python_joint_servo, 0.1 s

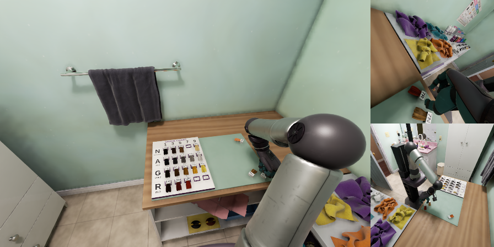R joints 40 30 22 96 -39 84 143, 391 -256 55, 0 0 -100, -84 -55 0, 16, tips 15 25 124, 15 69 125, 6 43 74, -10 40 66, -22 39 59. Torso joints 519. Base. Camera 28 146 639, 79 -6 -61, -7 -100 0
arm.servo_j([0.697, 0.526, 0.381, 1.681, -0.685, 1.469, 2.492])
arm.gripper.move(0.016)
arm.move_thumb(0.015, 0.025, 0.124)
arm.move_index(0.015, 0.069, 0.125)
arm.move_middle(0.006, 0.043, 0.074)
arm.move_ring(-0.010, 0.040, 0.066)
arm.move_little(-0.022, 0.039, 0.059)
torso.move(0.519)
base.move(0.000, 0.000, 0.000)

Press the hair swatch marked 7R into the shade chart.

arm.servo_j([0.695, 0.529, 0.379, 1.683, -0.686, 1.464, 2.496])
arm.gripper.move(0.015)
arm.move_thumb(0.015, 0.026, 0.124)
arm.move_index(0.015, 0.068, 0.125)
arm.move_ring(-0.010, 0.040, 0.065)
arm.move_little(-0.021, 0.040, 0.059)
